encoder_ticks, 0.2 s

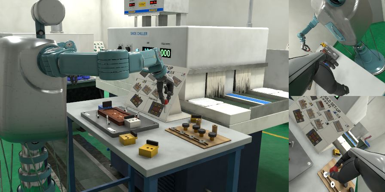R joints 112 79 -103 115 75 -56 29, 497 -354 151, 1 -1 -100, 98 22 0, 5, tips 16 33 124, 15 62 125, 7 44 63. L joints 94 90 -82 122 127 -80 -71, 315 321 153, 0 0 -100, 18 98 0, 68, tips 15 -5 125, 21 -88 125, 4 -88 125. Torso joints 293. Base. Camera -230 -1279 442, 54 81 -23, 83 -55 1
3322,2942,876,3357,2904,1409,2377,5,16,33,124,15,62,125,7,44,63,3114,3075,1111,3433,3488,1141,1238,68,15,-5,125,21,-88,125,4,-88,125,293,0,0,2048

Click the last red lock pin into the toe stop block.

3317,2967,889,3463,2907,1401,2378,0,20,67,107,22,29,108,7,44,63,3114,3076,1111,3433,3488,1141,1238,68,15,-4,125,21,-89,125,4,-88,125,293,0,0,2048
